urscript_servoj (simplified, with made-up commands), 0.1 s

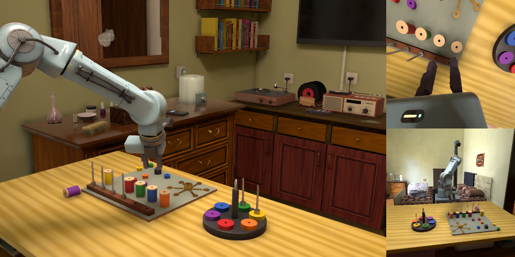R joints -27 42 -47 95 46 58 86, 658 15 141, 33 19 -92, 53 -85 2, 28. Torso joints 528. Base. Camera -86 -806 527, 71 66 -25, 68 -73 1
servoj([-0.4799, 0.7373, -0.8142, 1.6622, 0.7957, 1.0121, 1.4988])
rq_move(156)
set_torso([0.528])
set_base([0.000, 0.000, 0.0000])

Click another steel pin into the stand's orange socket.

servoj([-0.5999, 0.7143, -0.8303, 1.7384, 0.7977, 0.9561, 1.5641])
